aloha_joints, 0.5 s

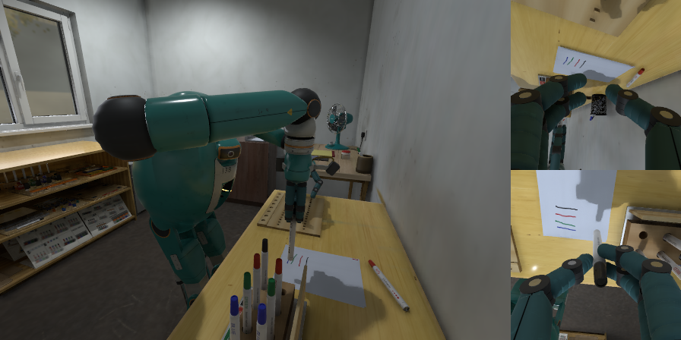R joints 76 79 -52 110 97 -94 132, 436 -291 185, -1 4 -100, 13 -99 -4, 4, tips 0 -11 145, 12 10 146, -12 11 147. L joints 62 46 -50 119 64 -58 -83, 440 -28 132, 25 -67 -70, 94 34 0, 20, tips 0 19 145, 12 -18 146, -12 -18 147. Torso joints 466. Base. Camera 501 -767 428, -30 91 -28, 95 32 1
[1.080, 0.802, -0.868, 2.073, 1.120, -1.020, -1.450, 0.16, 0.000, 0.019, 0.145, 0.012, -0.018, 0.146, -0.012, -0.018, 0.147, 1.320, 1.374, -0.902, 1.922, 1.687, -1.638, 2.303, 0.03, 0.000, -0.011, 0.145, 0.012, 0.010, 0.146, -0.012, 0.011, 0.147, 0.466, 0.000, 0.000, 0.000]

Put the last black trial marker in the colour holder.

[1.256, 0.896, -0.886, 1.984, 1.367, -1.347, -1.525, 0.16, 0.000, 0.019, 0.145, 0.012, -0.018, 0.146, -0.012, -0.018, 0.147, 1.256, 1.532, -0.890, 1.875, 1.672, -1.631, 2.146, 0.00, 0.000, -0.007, 0.144, 0.012, 0.007, 0.145, -0.012, 0.006, 0.146, 0.466, 0.000, 0.000, 0.000]
